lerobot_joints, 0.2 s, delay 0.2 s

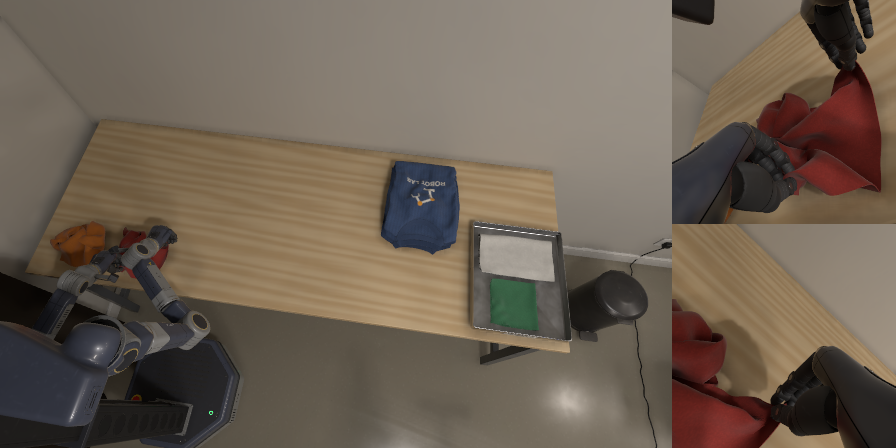R joints 25 25 -71 89 -5 -66 46, 505 -26 66, 9 1 -100, 99 11 9, 0, tips 14 39 125, 21 51 126, 3 48 126, -13 47 121, -28 49 109. L joints 23 -19 -40 112 -27 -61 25, 385 113 55, 3 0 -100, -99 -13 -3, 0, tips 16 -42 124, 21 -58 124, 4 -51 126, -13 -50 122, -28 -51 109. Torso joints 681. Base. Camera 34 -773 1460, 42 7 -91, 15 -99 -1
{"right_j1.pos": 25.0, "right_j2.pos": 24.8, "right_j3.pos": -71.0, "right_j4.pos": 89.5, "right_j5.pos": -5.4, "right_j6.pos": -66.3, "right_j7.pos": 45.6, "right_grip.pos": 0, "right_thumb_x.pos": 14.4, "right_thumb_y.pos": 39.3, "right_thumb_z.pos": 125.1, "right_index_x.pos": 20.8, "right_index_y.pos": 50.5, "right_index_z.pos": 125.7, "right_middle_x.pos": 3.2, "right_middle_y.pos": 47.9, "right_middle_z.pos": 126.0, "right_ring_x.pos": -12.5, "right_ring_y.pos": 47.0, "right_ring_z.pos": 121.1, "right_little_x.pos": -28.0, "right_little_y.pos": 49.1, "right_little_z.pos": 109.4, "left_j1.pos": 22.9, "left_j2.pos": -18.6, "left_j3.pos": -39.7, "left_j4.pos": 111.7, "left_j5.pos": -27.0, "left_j6.pos": -60.8, "left_j7.pos": 24.7, "left_grip.pos": 0, "left_thumb_x.pos": 16.2, "left_thumb_y.pos": -42.5, "left_thumb_z.pos": 123.8, "left_index_x.pos": 21.2, "left_index_y.pos": -57.8, "left_index_z.pos": 124.0, "left_middle_x.pos": 4.1, "left_middle_y.pos": -50.9, "left_middle_z.pos": 126.0, "left_ring_x.pos": -12.7, "left_ring_y.pos": -49.7, "left_ring_z.pos": 121.9, "left_little_x.pos": -27.7, "left_little_y.pos": -51.4, "left_little_z.pos": 109.1, "t1.pos": 681.3, "forward.pos": 0.0, "left.pos": 0.0, "turn_left.pos": 0.0}

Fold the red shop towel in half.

{"right_j1.pos": 29.7, "right_j2.pos": 25.1, "right_j3.pos": -71.4, "right_j4.pos": 95.8, "right_j5.pos": -5.2, "right_j6.pos": -70.6, "right_j7.pos": 44.2, "right_grip.pos": 0, "right_thumb_x.pos": 15.9, "right_thumb_y.pos": 54.3, "right_thumb_z.pos": 120.0, "right_index_x.pos": 20.0, "right_index_y.pos": 42.6, "right_index_z.pos": 122.1, "right_middle_x.pos": 4.0, "right_middle_y.pos": 43.2, "right_middle_z.pos": 123.8, "right_ring_x.pos": -12.5, "right_ring_y.pos": 47.0, "right_ring_z.pos": 121.1, "right_little_x.pos": -27.9, "right_little_y.pos": 49.0, "right_little_z.pos": 109.4, "left_j1.pos": 23.1, "left_j2.pos": -11.8, "left_j3.pos": -41.7, "left_j4.pos": 114.5, "left_j5.pos": -22.9, "left_j6.pos": -66.6, "left_j7.pos": 22.3, "left_grip.pos": 0, "left_thumb_x.pos": 16.1, "left_thumb_y.pos": -51.5, "left_thumb_z.pos": 120.3, "left_index_x.pos": 21.1, "left_index_y.pos": -55.8, "left_index_z.pos": 123.4, "left_middle_x.pos": 3.9, "left_middle_y.pos": -47.2, "left_middle_z.pos": 124.1, "left_ring_x.pos": -12.7, "left_ring_y.pos": -50.2, "left_ring_z.pos": 121.9, "left_little_x.pos": -27.7, "left_little_y.pos": -52.0, "left_little_z.pos": 109.2, "t1.pos": 680.9, "forward.pos": 0.0, "left.pos": 0.0, "turn_left.pos": 0.0}
